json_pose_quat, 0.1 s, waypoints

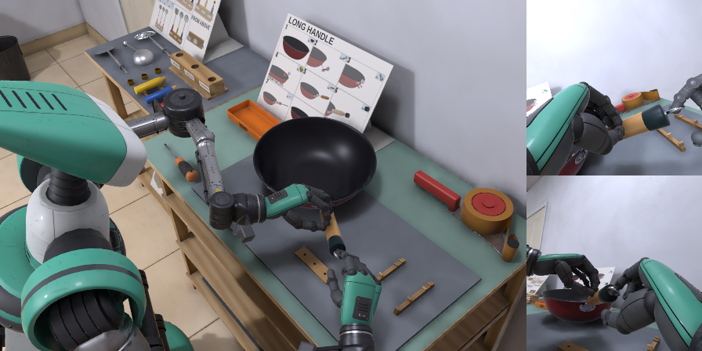R 555 -223 129, 10 94 -31, 54 21 81, 16, tips 15 24 124, 15 67 125, 7 44 74, -10 40 66, -22 39 60. L 579 -123 140, 63 -31 -71, -77 -12 -63, 1, tips 17 -36 122, 21 -49 120, 4 -56 121, -12 -60 119, -28 -61 109. Base. Camera 262 -769 952, 21 70 -68, 93 -36 -8
{"right": {"position": [0.555, -0.223, 0.129], "rotation": [0.127, -0.258, -0.767, -0.573], "gripper": 0.016, "thumb": [0.015, 0.024, 0.124], "index": [0.015, 0.067, 0.125], "middle": [0.007, 0.044, 0.074], "ring": [-0.010, 0.040, 0.066], "little": [-0.022, 0.039, 0.060]}, "left": {"position": [0.579, -0.123, 0.140], "rotation": [0.122, -0.657, 0.651, -0.359], "gripper": 0.001, "thumb": [0.017, -0.036, 0.122], "index": [0.021, -0.049, 0.120], "middle": [0.004, -0.056, 0.121], "ring": [-0.012, -0.060, 0.119], "little": [-0.028, -0.061, 0.109]}, "base": [0.000, 0.000, 0.000]}

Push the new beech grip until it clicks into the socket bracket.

{"right": {"position": [0.553, -0.222, 0.123], "rotation": [0.129, -0.260, -0.768, -0.570], "gripper": 0.000, "index": [0.017, 0.054, 0.121], "little": [-0.021, 0.039, 0.060]}, "left": {"position": [0.581, -0.122, 0.147], "rotation": [0.122, -0.658, 0.648, -0.364], "gripper": 0.000, "thumb": [0.019, -0.067, 0.107], "index": [0.020, -0.043, 0.117], "middle": [0.005, -0.053, 0.121], "little": [-0.028, -0.060, 0.109]}}
